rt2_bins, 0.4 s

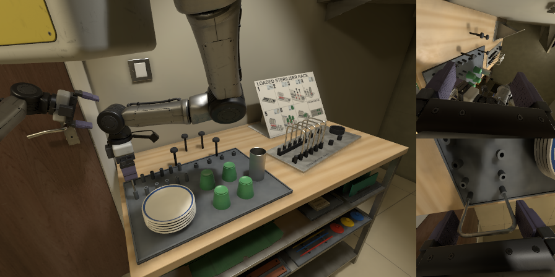R 189 79 109, 1 0 -100, -76 -65 -1, 94. L 277 248 266, 65 -61 -45, 24 -39 89, 94. Base. Camera -270 -334 474, 86 25 -45, 25 -97 -6

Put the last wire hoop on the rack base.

0 128 128 126 128 128 128 109 128 128 128 128 128 128 0 128 128 128
